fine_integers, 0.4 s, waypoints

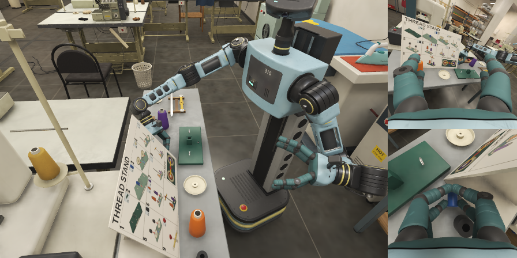R 557 -36 43, -24 66 -71, 91 41 7, 0, tips 19 -6 128, 19 5 126, -19 17 131, -19 -16 131. L 331 367 278, 73 -68 -7, -62 -70 35, 112, tips 19 66 131, 19 -66 131, -19 -66 131, -19 66 131. Base. Camera 725 631 754, -32 -68 -66, -91 42 1
55710,-3630,4300,-13051,-20861,-6168,0,1858,-632,12769,1857,499,12643,-1857,1710,13083,-1857,-1630,13064,33075,36741,27815,18495,-3708,14941,11170,1857,6612,13103,1857,-6615,13100,-1857,-6615,13100,-1857,6616,13100,0,0,0

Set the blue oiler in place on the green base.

54922,-8434,12172,-12795,-24437,-3896,898,1858,-1182,12970,1857,1255,12945,-1857,1160,12935,-1857,-1086,12918,33017,36681,27853,18495,-3722,14954,11170,1857,6612,13103,1857,-6616,13100,-1857,-6616,13100,-1857,6616,13100,-10,3,1
